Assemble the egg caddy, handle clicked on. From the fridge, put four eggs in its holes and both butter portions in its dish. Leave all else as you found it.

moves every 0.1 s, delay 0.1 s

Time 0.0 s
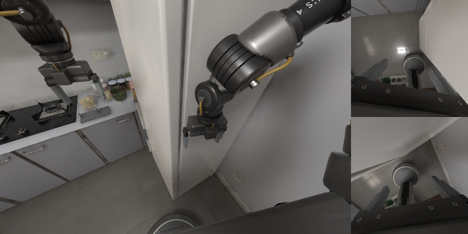C544 R526597312500600500598500520110e575486312 L422567336500600500598500520110e397491277

hold
R502505497497503501500e507508508 L503505502501499496500
R506513492492507502500e518522519 L507513506503498490500
R511524487486513504500e532539529 L510524511506496485500
R515533482480518505500e546557535 L511534515508495482500
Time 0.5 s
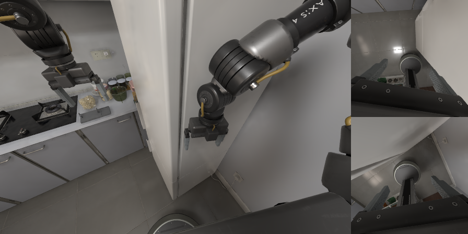C544 R527600310498600493599503514110e578490316 L423570338509600503597491522110e393494278

R518538479476522506500e554567531 L512542516511495481500
R518538478475523506500e559575523 L513546516515497482500
R513534476475523507500e557573511 L512547514518497484500
R506529473476523509500e555573500 L510546512519495486500
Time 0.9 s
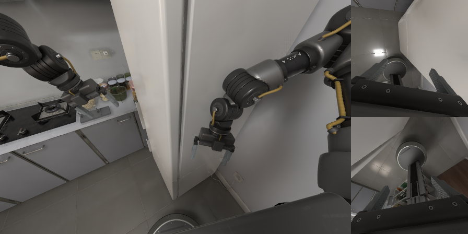C544 R534615301483592464598510481110e598516327 L428587344532593520590464523110e375511276

R498524472477523510500 L508542510519492487500
R494521472477523511500 L506538508519489489500
R493519475478524510500 L504533505518486490500
R494518478478525509500e541555474 L501529502518484491500
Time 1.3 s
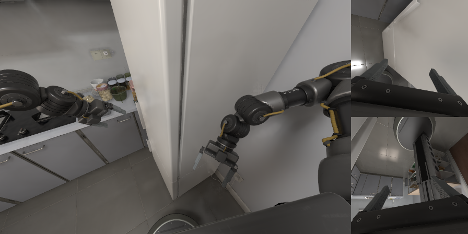C544 R534625290457572446584511447110e618542326 L431604348541578547581445522110e362531272

R497518481479526508500e539553468 L500525498519484493500
R499519483479526506500e534544465 L499521493522485497500
R502521484479527504500e532539461 L498518486523486503500
R506523486480528501500e530532458 L497514481521487507500
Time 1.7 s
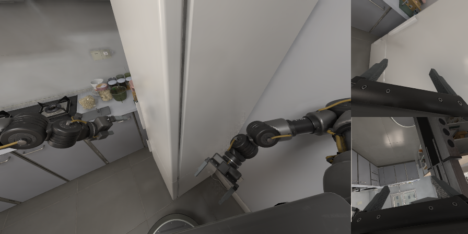C544 R532633283432550447559497420110e633563314 L431614347533559574572433521110e355549267

R510524487482527499500 L497512479516488509500
R513524488483526497500 L498511480511490510500e501558489
R514524488485523496500e518514465 L496512481506491510500e505562488
R513521490488518496500e514511471 L493514485502493508500e507556486
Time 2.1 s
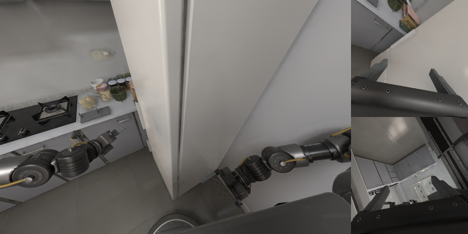C544 R537642278416541465526473407110e644573298 L430619339514546588577439519110e353569263

R512518491490515496500e510507478 L491515488499494506500e509552485
R511516492492513496500 L492513492499495505500e513554484
R512517492492512496500 L491515492498495504500e520566477
R514518490491512495500 L488518489497494504500e526572468
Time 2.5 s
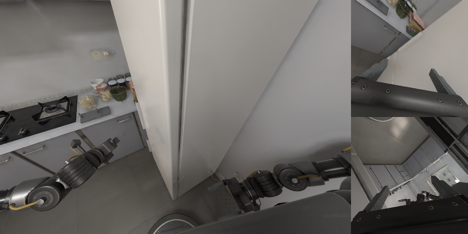C544 R542650274412542477504459409110e649576288 L427624334503548588580446527110e357590257

R516519487491513493500e507503482 L485522485495494504500e533573459
R518521485491513492500 L484524484495495504500e546577451
R519522484491513492500 L482525483494494505500e561580443
R525529477488516489500e505504482 L476531476493493505500e566569433
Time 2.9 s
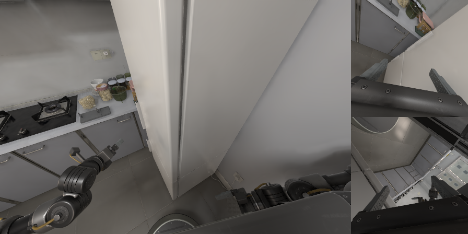C544 R548658269413548487484449416110e652577282 L423633328495554584580452536110e370618243

R534536467484520485500 L470536469492492505500e553546433
R539540457482521482500 L472532470494492504500e532524447
R537539452483519481500e502512482 L478523477496494503500e517510465
R531539449483517481500 L487514488e510503482
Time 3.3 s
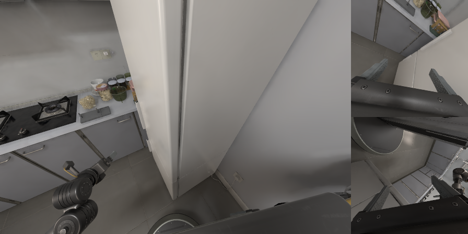C544 R562672256423564497452439437110e653580275 L413645316484562577579461547110e389637220

R525539451483516481500 Le505501493
R507540468487519484500e488540485
R487542489493524487500e481553481 Le502500500
R466539512497528491500 Le510506498
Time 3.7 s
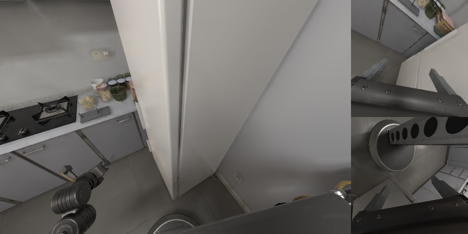C544 R569689239440580500425444465110e651591269 L411647314482562576578462549110e388637215

R453533528500529494500 L500501499500500500500e521512496
R447526537500530498500
R445520539499531500500
R446515539497533502500
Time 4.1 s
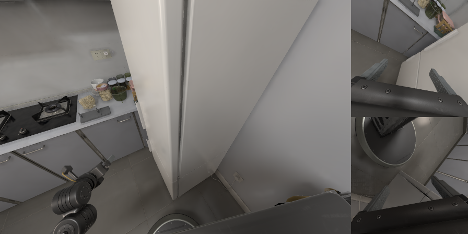C544 R550702250450584521414448500110e638615262 L411647314482562576578462549110e390638215

R448510537495533503500
R454506535493533504500
R458503533492533504500e455532493
R465501531490533505500e457527495 Le511506498
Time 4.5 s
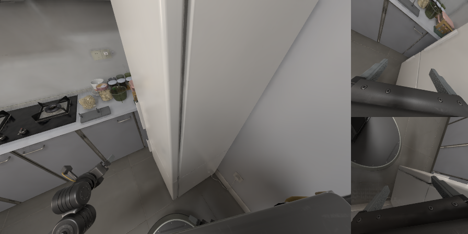C544 R530706264459584535427447543110e621633257 L411647314482562576578462549110e389637215

R468499529489532505500e461522497 Le513508498
R473499526488532506500e466518498 Le514509498
R477498524488531506500 Le514509498
R482498522487530507500 Le514509498
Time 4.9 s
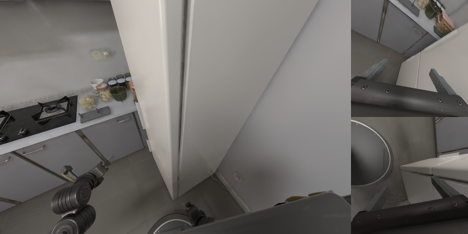C544 R518706275470588537459453578110e605642255 L411647314482562576578462549110e388636215

R485498519487529507500 Le514509498
R488498516487528507500 Le514509498
R489498514486528507500 Le514509498
R492497512486526507500 Le514509498
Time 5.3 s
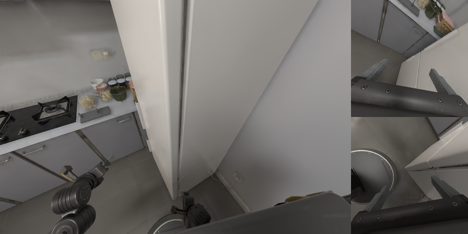C544 R512705283476592532499467594110e597646254 L411647314482562576578462549110e388636215

R494497510487525508500 Le514509498
R497497509488524508500 Le514509498
R499497508488524507500 Le514509498
R501494506489524507500 Le514509498
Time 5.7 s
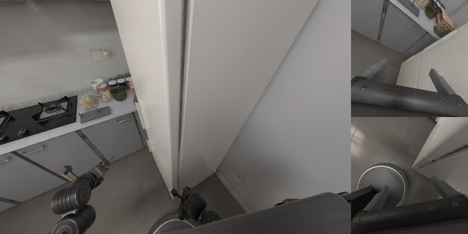C544 R509704287476594522535487593110e590647238 L411647314482562576578462549110e387636215

R503491503489524508500 Le514509498
R505488499492518507500 Le514509498
R506488494496511506500 Le514509498
R505491496 Le514509498
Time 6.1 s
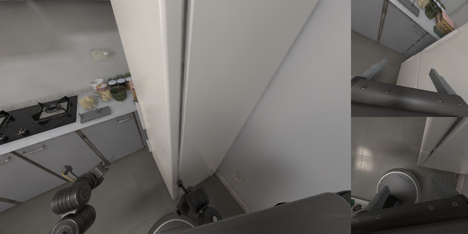C544 R510700287472595516560504580110e573646217 L411647314482562576578462549110e388636215

Le514509498
R501500501500500500500 Le514509498
Le514509498
Le514509498
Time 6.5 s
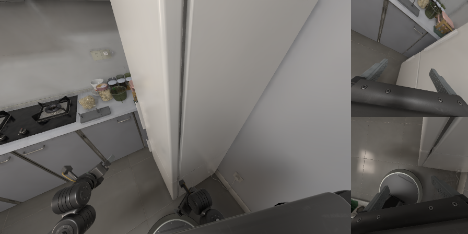C544 R511699286470594517562506578110e570644212 L411647314482562576578462549110e387636215

Le514509498
Le514509498
Le514509498
R500498500 L500498500e500498500
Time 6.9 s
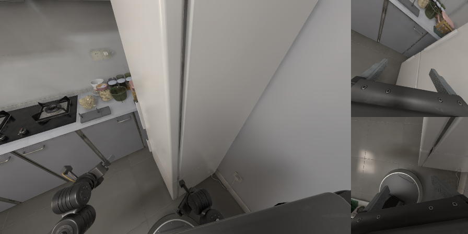C544 R511699286470594517562505578110e570644212 L411647314482562576578462549110e388636215

R500493500e500493500 L500493500e500493500
R500485500e499485500 L500485500e500485500
R500478500e501479501 L501478500e506483499
R500472500e504478503 L501472500e517486497
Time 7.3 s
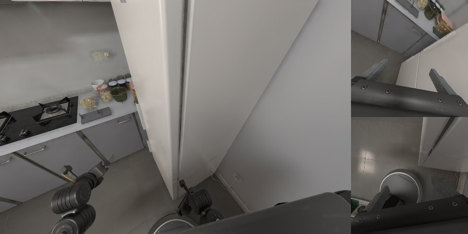C544 R511698286470594517562505578110e570645212 L411647314482562576578462549110e388637215

R500471500e505478503 L501471500e518487496
R500474500e502477502 L500473500e510483498
R500477500e500477500 L500477500e502478499
R500478500e499477499 L500478500e499477500
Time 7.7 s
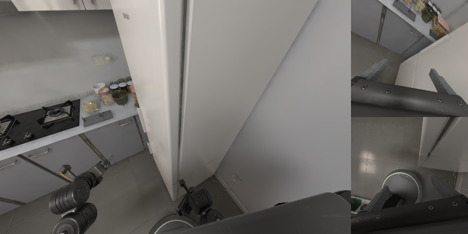C544 R511697286470594517562505578110e571645213 L411645314482562576578462549110e393640214

R500478500e499477499 L500478500e498476500
R500480500e497476498 L500480500e490471502
R500486500e494478496 L500486500e480468503
L500493500e484479503
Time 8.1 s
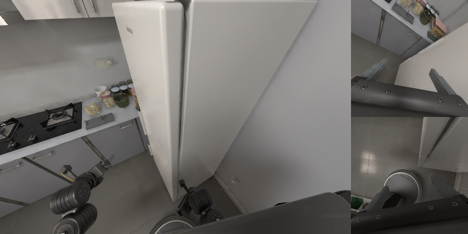C544 R511698286470594517562505578110e571645212 L411647314482562576578462549110e391640215

hold
hold
R501499500
R501499500
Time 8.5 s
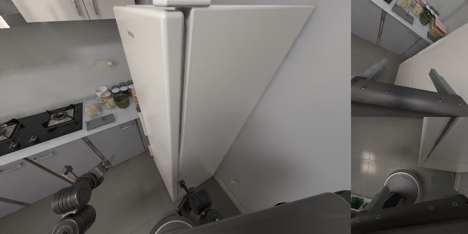C544 R511699286470594517562505578110e570644212 L411648314482562576578462549110e388636215

hold
B500500503
B499500511
B499500522
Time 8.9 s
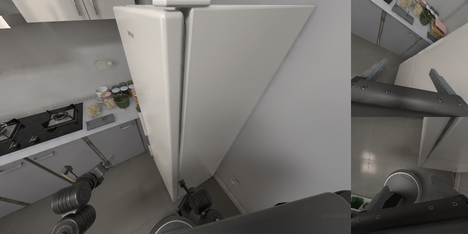C544 R511699286470594517562505578110e570644211 L411647314482562576578462549110e388636216

L499499499 B498500533
B498500544
L499500499 B497500553
R499500500 B496500562
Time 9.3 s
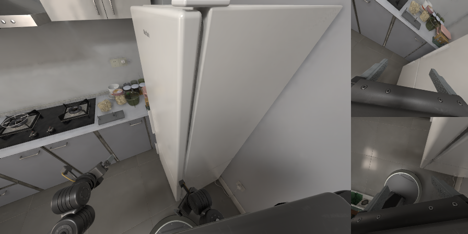C544 R511699286470594517562505578110e569644210 L411647314482562576578462549110e386635218

L500500499 B495500570
B495500576
R500499499 B496500580
B495500582
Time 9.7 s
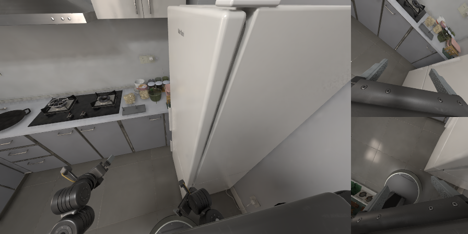C544 R511699286470594517562505578110e569644210 L411647314482562576578462549110e386635219

L499500500 B495500585
B495500585
B495500583
B495500580
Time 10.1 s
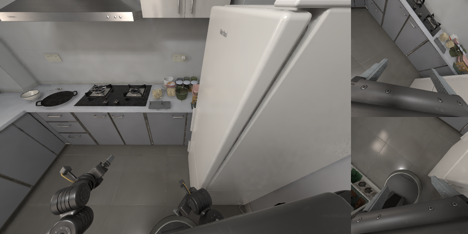C544 R511699286470594517562505578110e570644210 L410647313482562576578462549110e385634219

B495500575
B496500568
L501500501 B496500561
B497500552
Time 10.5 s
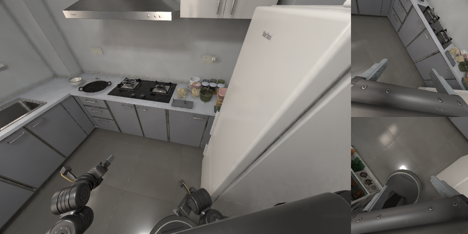C544 R511699286470594517562505578110e570644211 L410647314482562576578462549110e385634218

L501500501 B498500542
B498500532
B498500521
R501500500 L500500501 B500500510
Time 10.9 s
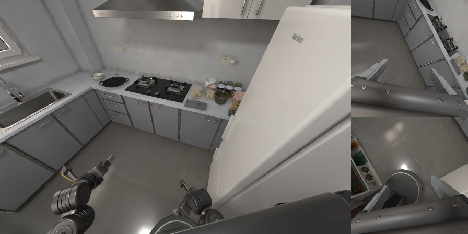C544 R511699286470594517562505578110e570644212 L411647314482562576578462549110e386635216

L501500501 B508500510
B521500522
B537501541
L498503504 B550502554
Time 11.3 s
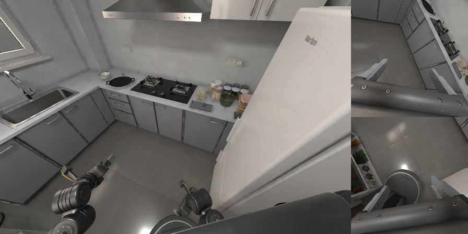C544 R511698287470594518562505578110e569644211 L411647315482562577578462549110e387636217

L497503504 B557503562
B557503562
B551502556
B540501543
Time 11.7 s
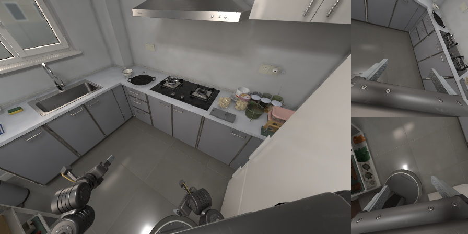C544 R511699285470594517562506578110e570644206 L411648313482562576578462550110e387635213

B524501527
L502498497 B510500511
B506500498
L502498497 B511500493
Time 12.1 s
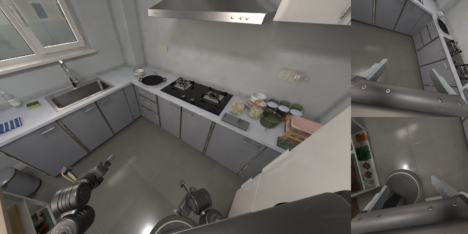C544 R511699286470594517562506578110e570644211 L411648314482562576578462549110e387635214

B519500490
B527500486
B534500481
B540499478
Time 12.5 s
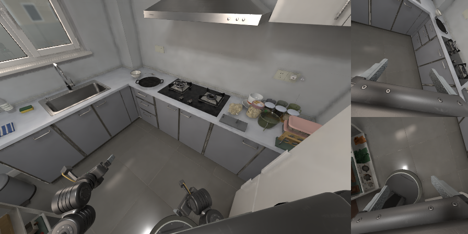C544 R511699286470594517562505578110e570644211 L411647314482562576578462549110e388636213

R501500500 L501500501 B545499475
B551499473
B557499471
B562498468
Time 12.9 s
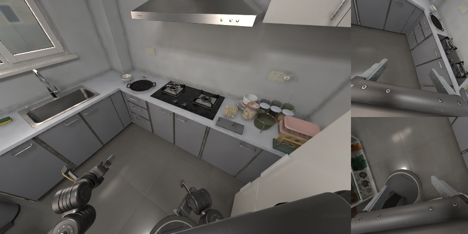C544 R511699287470594517562505578110e570644211 L411647315482562576578462549110e388636212

B566498466
B569498465
B572498463
B575497461
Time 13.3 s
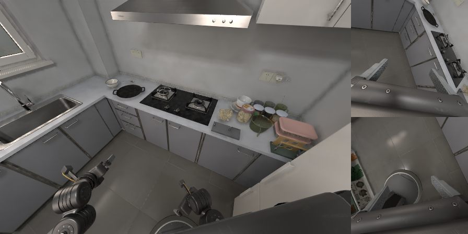C544 R511699286470594517562505578110e571644209 L411648314482562576578462549110e389636210

B576497461
B579497460
B578497461
L501499500 B578497460
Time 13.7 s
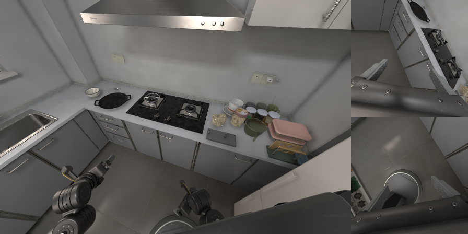C544 R511699286470594517562505578110e571644208 L411648314482562576578462549110e389636209

B576497462
B575497462
B573497463
B569498465
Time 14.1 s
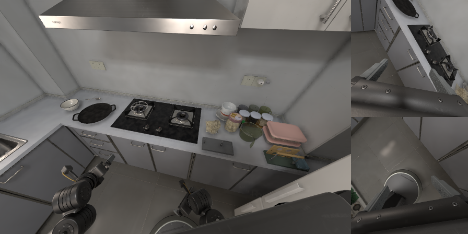C544 R511699286470594517562505578110e571644209 L411647314482562576578462549110e389636210

B565498468
B561498469
B556498471
B552498474
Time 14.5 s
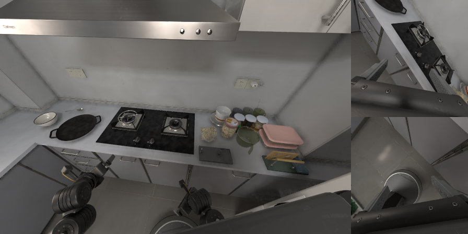C544 R511699286470594517562505578110e570644209 L411648314482562576578462549110e389636211

B545499478
B539499481
L500499498 B533499484
L500499497 B526499487
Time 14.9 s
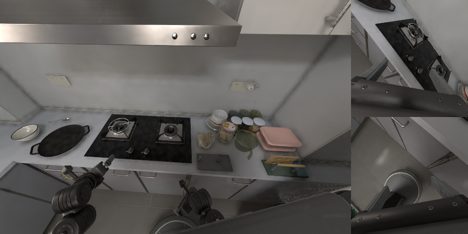C544 R511699286470594517562506578110e570644210 L411648314482562576578462549110e389636212

B518499492
B511500495
hold
B501500495
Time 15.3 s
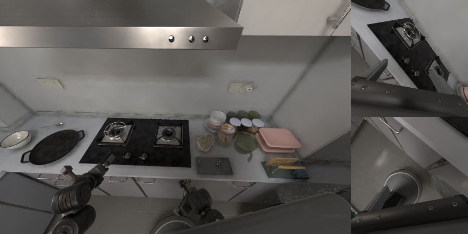C544 R511699286470594517562506578110e570644211 L411648314482562576578462549110e387636214

B499500489
B499500482
B499500475
L501500501 B500500469
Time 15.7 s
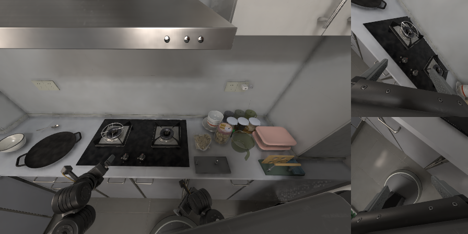C544 R511699286470594517562505578110e570644212 L411647314482562576578462549110e387636215

B500500463
B499500458
B499500452
B499500446
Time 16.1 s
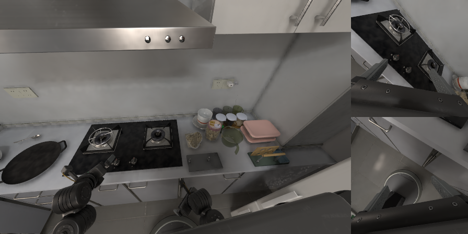C544 R511699286470594517562505578110e570644213 L411648314482562576578462549110e388636213

R501500500 B499500440
L500500501 B499500436
L501500501 B499500431
B499500427
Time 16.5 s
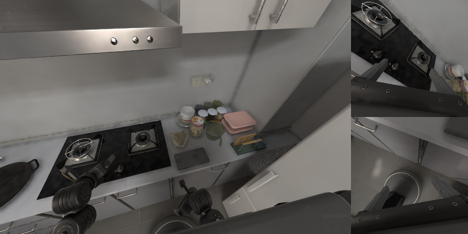C544 R511699286470594517562505578110e569644213 L411647314482562576578462549110e388637212

B499500423
B499500420
B499500417
B499500413
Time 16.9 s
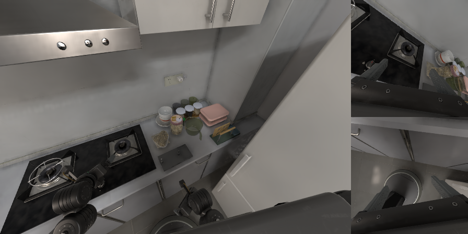C544 R511699286470594517562505578110e569644213 L411648314482562576578462549110e389637212

B498500412
B498500412
B499500410
B499500408
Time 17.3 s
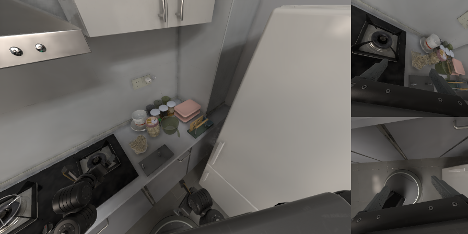C544 R511699286470594517562505578110e569644213 L411648314482562576578462549110e389637211

L500500501 B498500410
B498500410
B499500411
B499500412
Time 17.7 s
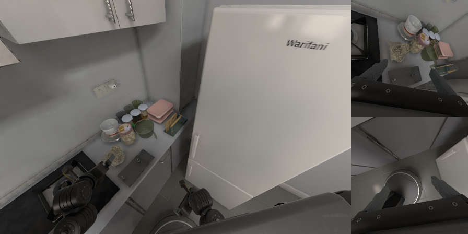C544 R511699286470594517562505578110e569644213 L411648314482562576578462549110e389637212

B499500413
B499500417
B499500420
B498500423
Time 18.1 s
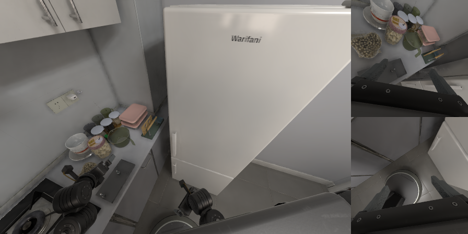C544 R511699286470594517562505578110e569644213 L411648314482562576578462549110e389637212

B498500427
B499500431
B499500436
L500500500 B499500442
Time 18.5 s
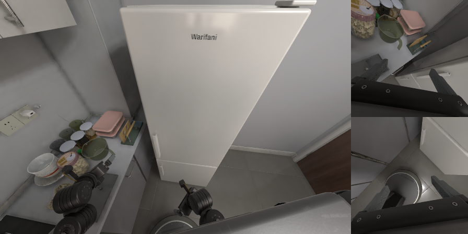C544 R511699286470594517562505578110e569644213 L411647315482562576578462549110e389637213

B499500447
B500500452
B499500458
B499500465
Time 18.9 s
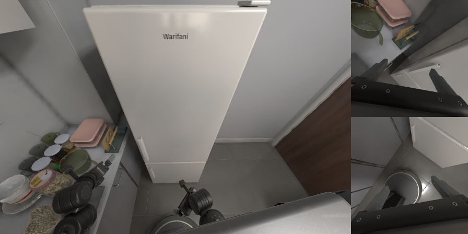C544 R511699286470594517562505578110e569644212 L411647314482562576578462549110e389637214

L499500499 B499500470
B500500477
R499500500 B500500484
B500500491
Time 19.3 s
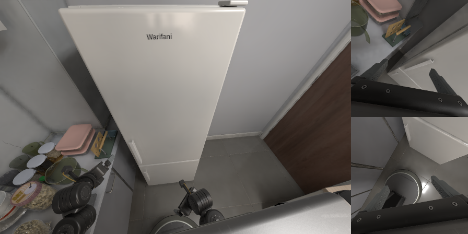C544 R511699286470594517562505578110e569644212 L411648314482562576578462549110e388636215

hold
hold
hold
L495501512500500505460
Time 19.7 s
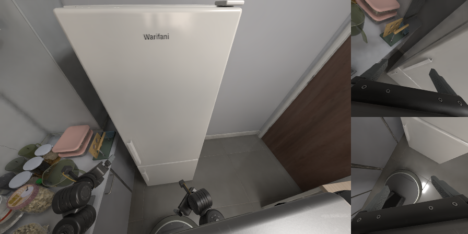C544 R511699286470594517562505578110e569644212 L411647314482562576578462549110e388636215

L489502526501500512460
L481504544501501519460
L474505554501502524460
L466507558500504524460
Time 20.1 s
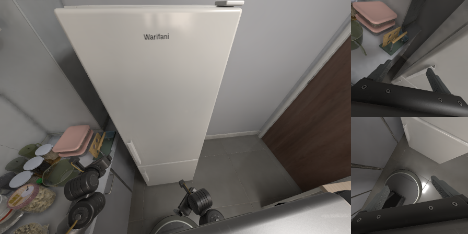C544 R511699286470594517562505578110e569644212 L405648327471557577585477548085e395641222

L462509555499506522460
L456511548497509518471
L454514540495511513500e464474511
L452519528493512507500e467475504
